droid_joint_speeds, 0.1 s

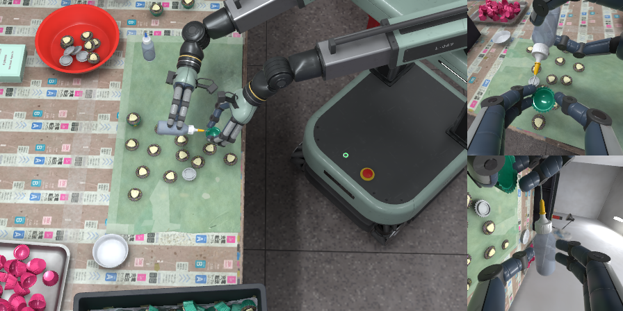R joints 22 74 145 89 -55 -116, 753 -236 165, 81 56 -17, 1 28 96, 31, tips 0 -25 146, 12 24 146, -12 23 147. L joints -30 83 138 -7 -42 88, 679 -176 119, 62 -26 -74, -53 -83 -15, 29, tips 0 22 145, 12 -22 146, -12 -25 147. Torso joints 596. Camera 1260 504 1755, -31 -32 -89, -72 69 0

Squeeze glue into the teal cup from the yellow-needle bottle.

[0.02, -0.02, 0.112, 0.00, -0.53, -0.51, 0.87, 0.000, 0.000, 0.000, 0.000, 0.000, 0.000, 0.000, 0.000, 0.000, 0.00, 0.00, 0.000, 0.00, 0.00, 0.00, 0.89, 0.000, 0.000, 0.000, 0.000, 0.000, 0.000, 0.000, 0.000, 0.000, 0.000]
